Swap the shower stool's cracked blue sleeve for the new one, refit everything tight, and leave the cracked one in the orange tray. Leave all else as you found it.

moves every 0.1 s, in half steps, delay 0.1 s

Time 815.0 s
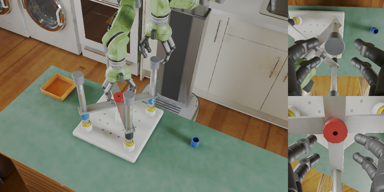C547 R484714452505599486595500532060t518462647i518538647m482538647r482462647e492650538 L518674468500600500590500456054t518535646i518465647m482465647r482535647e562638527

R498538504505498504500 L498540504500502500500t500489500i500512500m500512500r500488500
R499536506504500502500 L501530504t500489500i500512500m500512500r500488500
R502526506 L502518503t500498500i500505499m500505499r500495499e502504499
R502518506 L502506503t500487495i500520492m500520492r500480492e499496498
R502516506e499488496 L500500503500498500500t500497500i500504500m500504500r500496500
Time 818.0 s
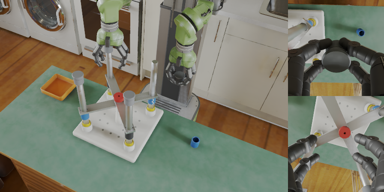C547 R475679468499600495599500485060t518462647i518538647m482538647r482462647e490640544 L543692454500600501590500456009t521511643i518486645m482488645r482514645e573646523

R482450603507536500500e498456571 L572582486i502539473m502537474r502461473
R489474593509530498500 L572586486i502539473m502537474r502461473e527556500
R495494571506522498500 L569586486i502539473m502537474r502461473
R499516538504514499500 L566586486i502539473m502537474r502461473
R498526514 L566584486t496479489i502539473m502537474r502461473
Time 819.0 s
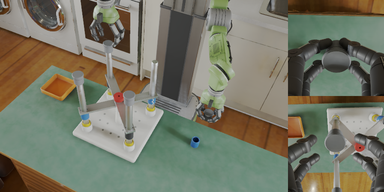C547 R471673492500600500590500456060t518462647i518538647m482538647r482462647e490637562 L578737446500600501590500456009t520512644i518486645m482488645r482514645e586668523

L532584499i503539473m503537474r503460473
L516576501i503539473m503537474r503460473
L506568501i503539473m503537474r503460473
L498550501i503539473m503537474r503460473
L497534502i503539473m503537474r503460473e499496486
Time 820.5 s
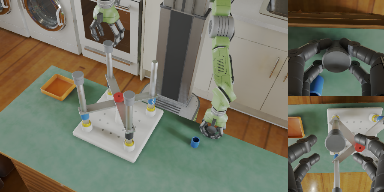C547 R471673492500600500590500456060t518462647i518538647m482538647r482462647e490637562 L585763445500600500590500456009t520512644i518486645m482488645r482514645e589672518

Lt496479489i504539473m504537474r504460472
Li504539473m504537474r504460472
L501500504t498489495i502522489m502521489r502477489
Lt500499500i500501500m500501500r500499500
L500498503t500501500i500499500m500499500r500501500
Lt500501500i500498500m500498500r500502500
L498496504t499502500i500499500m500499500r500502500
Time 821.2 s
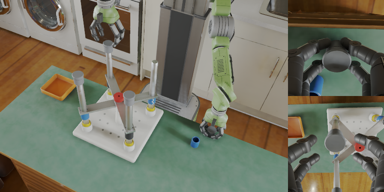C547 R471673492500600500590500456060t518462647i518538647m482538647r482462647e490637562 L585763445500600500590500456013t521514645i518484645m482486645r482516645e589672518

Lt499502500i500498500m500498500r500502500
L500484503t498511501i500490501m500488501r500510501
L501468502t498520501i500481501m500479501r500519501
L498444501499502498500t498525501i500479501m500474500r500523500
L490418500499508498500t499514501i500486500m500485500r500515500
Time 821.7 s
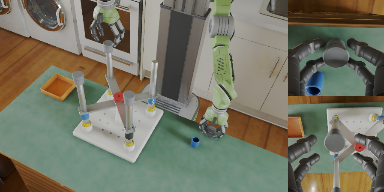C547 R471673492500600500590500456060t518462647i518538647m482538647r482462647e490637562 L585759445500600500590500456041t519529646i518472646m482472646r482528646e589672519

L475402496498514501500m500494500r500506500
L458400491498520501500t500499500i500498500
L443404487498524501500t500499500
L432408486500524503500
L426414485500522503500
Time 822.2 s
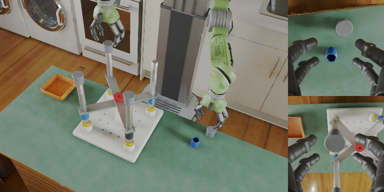C547 R471673492500600500590500456060t518462647i518538647m482538647r482462647e490637562 L576735443499600498582499442060t518538646i518462646m482462646r482538646e586667521

L420418487498522501500
L416424490498522501500
L412426493500520503500
L409432498500520503500
L407438499498520501500
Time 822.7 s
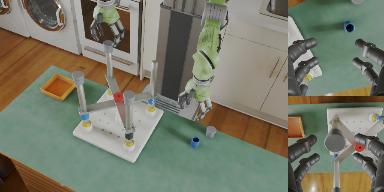C547 R471673492500600500590500456060t518462647i518538647m482538647r482462647e490637562 L555715439497600497570500428060t518538646i518462646m482462646r482538646e578658516

L402446503498520501500
L399452505500518503500
L397458509500518503500
L395464513498516504500
L393472517498516504500e446468488
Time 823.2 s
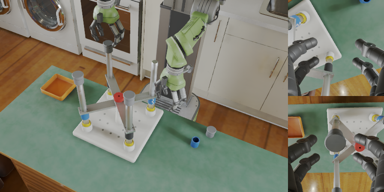C547 R471673492500600500590500456060t518462647i518538647m482538647r482462647e490637562 L529703440496600497556500417060t518538646i518462646m482462646r482538646e566649512

L392480523498516504500e444466492
L393488527500516503500e444470494
L392498533500516503500
L395508536497516502500
L399518538497514502500
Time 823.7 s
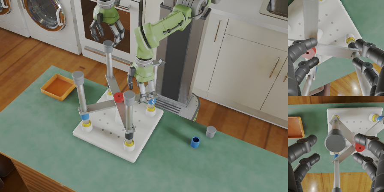C547 R471673492500600500590500456060t518462647i518538647m482538647r482462647e490637562 L501700446493600497544500410060t518538646i518462646m482462646r482538646e552642510

L405530540500514503500
L414540541500514503500
L436544538498510504500
L465538523498506504500
L488526511500504503500
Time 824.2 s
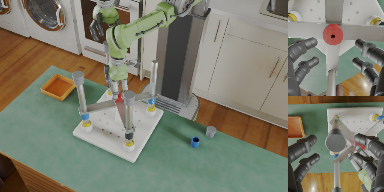C547 R470673492500600500590500456060t518462647i518538647m482538647r482462647e490637562 L479709455492600497534500406060t518538646i518462646m482462646r482538646e539640512

hold
hold
hold
hold
hold
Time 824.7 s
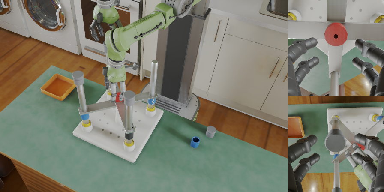C547 R471673492500600500590500456060t518462647i518538647m482538647r482462647e490637562 L478712455491600497533500405060t518538646i518462646m482462646r482538646e538641513

hold
R502498503 L506498505
R504498505
hold
hold
L502496503
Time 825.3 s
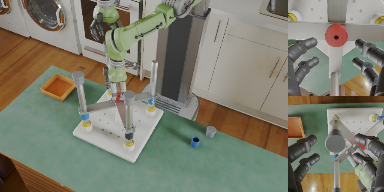C547 R471673492500600500590500456060t518462647i518538647m482538647r482462647e490637562 L479712456491600497533500405060t518538646i518462646m482462646r482538646e538642513

R501500502t500502500i500498500m500498500r500502500 L502498503
R502516503500502500500t500507500i500493500m500493500r500507500 L502506503
R501536504500504500500t500512500i500488500m500488500r500512500e501520504 L502520503
R501546504t500512500i500488500m500488500r500512500 L502530503
R502542503498502501500t500513500i500488500m500487500r500512500 L502538503498500501500e498502497
R502530503t500513500i500488500m500487500r500513500e501518504 L504536502
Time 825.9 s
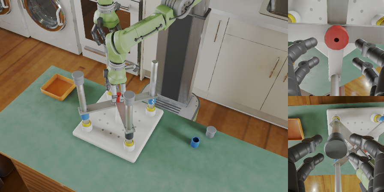C547 R471679492500600500589500455039t518473647i518528647m482528647r482472647e490640563 L478715456491600497533500405060t518538646i518462646m482462646r482538646e538643513

R502520503t500504499i500496499m500496499r500504499e500506500 L504528505e498498497
Rt500512496i500482494m500482494r500518494 L504518502
R502502503500498500500t500503500i500496500m500499500r500504500 L502516503
Rt500498501i500501501m500501501r500498501 L505520504
R502500499500498500500t500509496i500487495m500484494r500516494 L505526504
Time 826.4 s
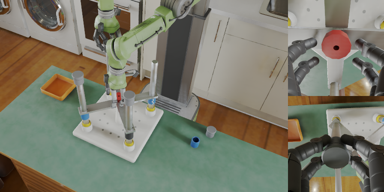C547 R471684493500600500589500455015t519485646i518516646m482518646r482483647e490643564 L478721456490599497533500405061t518538646i518462645m482462646r482538646e537642511

R500498497t500522488i500469482m500466481r500533481 L505528504
R499492498t500530482i500460473m500457471r500543471 Li500501502
R499486498t499527484i500462475m500460473 Lt500500501i500501503
R499478498
R500474500t498523486
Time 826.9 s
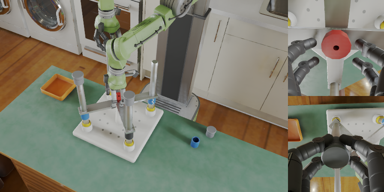C547 R471682492500600499589500455007t520490644i518513644m482514645r482485645e490641564 L478722455491600497533500405061t518538646i518461645m482462646r482538646e536641511

R500484500502498499500t498519490i500467480m500466479r500536478
R499490498t498516492i500471484m500470483r500532482 Li500501503
Rt498519490i500468480m500467479r500535478
Rt498522487i500464476m500463475r500539474
Rt497523486i500462474m500461473r500541472
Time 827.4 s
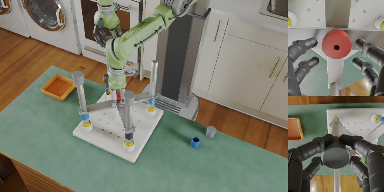C547 R471679493500600500590500456007t520489644i518513644m482514645r482485645e490639564 L478721456491600497533500405060t518538647i518462646m482462646r482538646e536641511

Li500501503
Ri501463475m501461474r501540473
Lt500499500
R500502497
R499502496
Li500500502
hold
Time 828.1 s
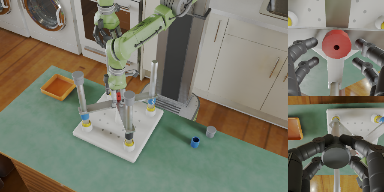C547 R471679492500600500590500456007t520490643i518513644m482514645r482485645e490639563 L478721456491600498533501405060t518538647i518462647m482462646r482538646e536640510

hold
R500484500t497522487i501462475m501461473r501540473 L505510504
R500468500 L505490504497498500500
R497458500i501462475m501461473r501540473 L504454502497496500500
R492460506500502500500i501462475m501461473r501540473 L508416501497490500500i500499500
R469482518500504500500i501462475m501461473r501540473 L526394498499476498500i500500499
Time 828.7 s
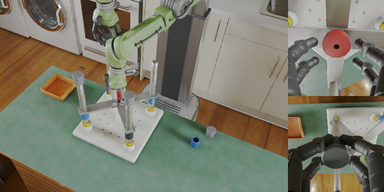C547 R470674491500600500590500456007t520490644i518513644m482513645r482485645e489634563 L478716455491600497535501406059t518538647i518462649m482462646r482538646e538641513

R444508529498506501500t497517492i502469482m502467480r502534480 L545394497500462497500i500500498
R427536536498506501500t497513494i502473486m502472484r502529484 L556396491502454493500
R421554541500508500500i502473485m502472484r502530483 L559402486504452492500
R425568543500508500500t497514493i502473485m502472484r502530483 L563404481505452494500
R435576543501508502500i502473485m502472484r502530483 L566406481506452495500
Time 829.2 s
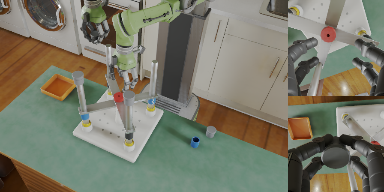C547 R456678498500600500588499452008t520489644i518513644m482514645r482485645e484639567 L489692453495600496561500421059t518538647i518462647m482462646r482538646e543637513

R449584545501508502500i502473485m502472484r502530483 L569404482506452495500
R461588544501510502500i502473485m502472484r502530483e494538515 L565408484506454495500e519452479
R469594543498510501500t497516492i502471483m502470482r502532481e496516515 L553426488505464496500e513466480
R477598539498508501500t497518491i502469482m502468480r502534479 L537450493503474498500
R483604535498508501500t497520489i502466478m502464477r502538476 L519476499
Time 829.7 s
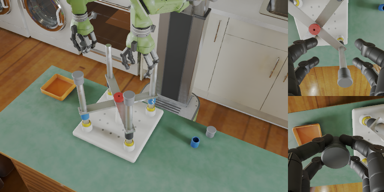C547 R442703510501600501583500444008t520489644i518513644m482514645r482485645e481651576 L505669448499600499588500452059t518538647i518462647m482462646r482538646e550625509

R489604528498508501500t497523487i502462475m502461473r502541472
R492606523498508501500i502462475m502461473r502540473
R494606519498508501500i502463475m502461473r502540473
R498608517498510501500i502463475m502462473r502540473
R500606513498510501500i502463475m502462473r502540473
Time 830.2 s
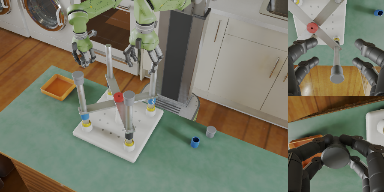C547 R439728516501600500579500439008t520489644i518513644m482513645r482485645e482662580 L506667448500600500589500455059t518538647i518462647m482462646r482538646e550624509

R502608509501508502500t497522488i502463476m502462474r502540474 L505498504
R501604504500506503500i502463476m502462474r502540474
R502590503498504501500i502463476m502462474r502540474
R503572500i503463476m503462474r503540474
R503550500i503463476m503462474r503539474
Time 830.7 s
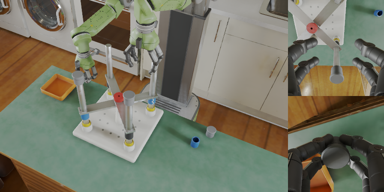C547 R438755517500600501575500434008t520489644i518513644m482513645r482485645e481672579 L506667448500600500589500455059t518538647i518462647m482462646r482538646e550624509

R504534502t497521488i503464476m503462474r503539474
R501514502i503464476m503462474r503539474
Rt497516492i503470483m503469481r503533481
R502502503i503470482m503468480r503533480
Rt497520490i503466478m503464477r503537476
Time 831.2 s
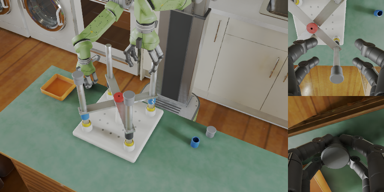C547 R438762517500600500575500434008t520489644i518513644m482513645r482485645e480674577 L506667448500600500589500455059t518538647i518462647m482462646r482538646e550624509

Rt497523487i503462474m503461472r503541471
Ri503463475m503461473r503541472
Ri503463475m503461473r503540472 L501500502
Ri503463475m503462473r503540472
Rt497522488i503463476m503462474r503540473
Ri503463475m503461473r503540472 L501498502
Ri503463475m503461473r503540472
Ri503463475m503461473r503540472
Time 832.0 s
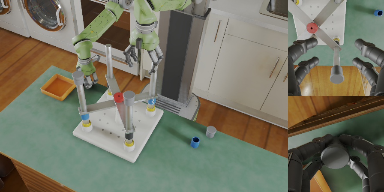C547 R438762517500600499575500434008t520489644i518513644m482513645r482485645e480674578 L506667448500600500589500455059t518538647i518462647m482462646r482538646e550624509

R502498503t498512495i502479490m502478489r502523489 L501494502
R502496503t500501500i500499500m500499500r500501500
Rt500499500i500501500m500501500r500499500
R501494502t500499500i500502500m500501500r500499500
R501494502t499498499i500501499m500501499r500499499
R501492502t499498500i500502500m500502500r500498500
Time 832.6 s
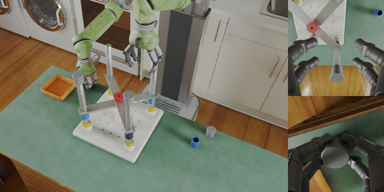C547 R439762517500600500575500434012t521487645i518515645m482516646r482483646e480674578 L505667448500600500589500455059t518538647i518462647m482462646r482538646e550624509

R503484500t499489501i500510501m500510500r500490500
R503470500t498479502i500519502m500518501r500483501
R503448500500488500500t498473501i500521502m500520501r500477501
R506422498500468500500t499484501i500515501m500514501r500486501
R516406491501444502500t500495500i500507500r500494500
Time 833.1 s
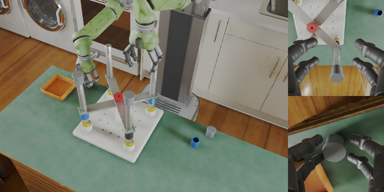C547 R439754517500600499579500438055t518463646i518534647m482534647r482464647e482671580 L505667448500600500589500455059t518538647i518462647m482462646r482538646e550624509

R530406480503422500500
R535420474502422499500r500501500
R528444474502438499500
R519470481502464499500
R508488491502484499500
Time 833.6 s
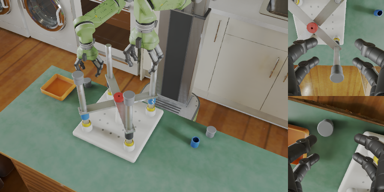C547 R444736512499600500599501487060t518462646i518538647m482538647r482462647e484666579 L506667448500600500589500455059t518538647i518462647m482462646r482538646e550624509

hold
hold
hold
hold
hold
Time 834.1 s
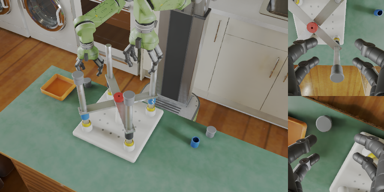C547 R445735511500600501600500494060t518462646i518538647m482538647r482462647e484665578 L505667448500600500589500455059t518538647i518462647m482462646r482538646e550624509

R502500503 L505502504
L505504504
hold
hold
hold
B501500500
